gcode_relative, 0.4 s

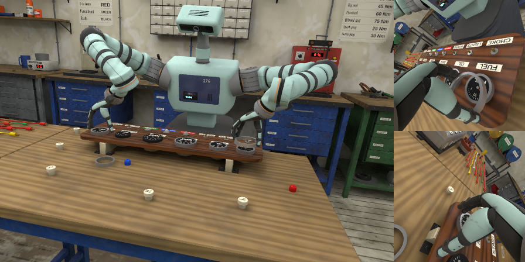R 490 -277 100, -1 0 -100, -18 -98 0, 79, tips 12 -6 104, 20 85 106, 6 85 106. L 455 233 106, 0 1 -100, 51 86 1, 74, tips 13 2 104, 20 -85 105, 6 -84 105. Base. Camera 1295 215 390, -94 -17 -30, -20 98 6

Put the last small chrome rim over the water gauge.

T1 G91 G1 X59.8 Y44.3 Z-35.7 A-0.1 B0.1 C-9.3 S79.0
T2 G91 G1 X-9.3 Y-120.1 Z1.9 A0.0 B-0.3 C-0.1 S59.3
